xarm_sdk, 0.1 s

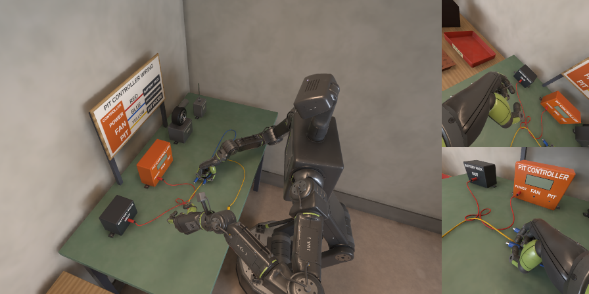R 465 -53 829, 2 50 -86, 100 -3 1, 0, tips 18 37 106, 18 60 108, 6 43 74, -10 40 66, -21 39 59. L 477 281 1080, 46 -75 -48, -74 -62 26, 12, tips 17 -28 106, 17 -66 108, 6 -44 74, -10 -40 66, -22 -39 59. Base. Camera 236 816 1963, 12 -70 -70, -98 -18 1
right.set_servo_cartesian([464.6, -53.0, 828.9, 179.2, -30.3, 88.8])
right.set_gripper_position(0)
right.move_thumb(17.5, 36.9, 105.8)
right.move_index(18.0, 60.4, 107.9)
right.move_middle(6.3, 43.0, 73.7)
right.move_ring(-9.8, 40.3, 65.8)
right.move_little(-20.9, 39.4, 59.2)
left.set_servo_cartesian([476.6, 281.5, 1080.1, 152.0, -57.0, -26.3])
left.set_gripper_position(110)
left.move_thumb(17.2, -27.6, 106.2)
left.move_index(17.2, -66.5, 108.0)
left.move_middle(6.1, -43.5, 74.2)
left.move_ring(-9.7, -40.3, 65.9)
left.move_little(-21.5, -38.6, 59.0)
base.move(0.0, 0.0, 0.0)

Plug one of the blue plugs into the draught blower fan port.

right.set_servo_cartesian([464.7, -53.2, 845.9, 179.3, -30.3, 88.7])
right.move_thumb(17.5, 38.2, 106.6)
right.move_index(19.0, 55.4, 107.9)
right.move_middle(6.3, 43.7, 74.2)
right.move_ring(-9.8, 40.0, 66.3)
right.move_little(-20.6, 39.4, 59.5)
left.set_servo_cartesian([476.4, 281.4, 1080.2, 152.2, -57.0, -26.5])
left.move_thumb(17.2, -27.5, 106.9)
left.move_index(16.9, -66.4, 107.9)
left.move_middle(6.1, -43.4, 73.8)
left.move_ring(-9.7, -40.3, 66.1)
left.move_little(-21.3, -38.6, 59.0)
base.move(0.0, -0.2, 0.0)
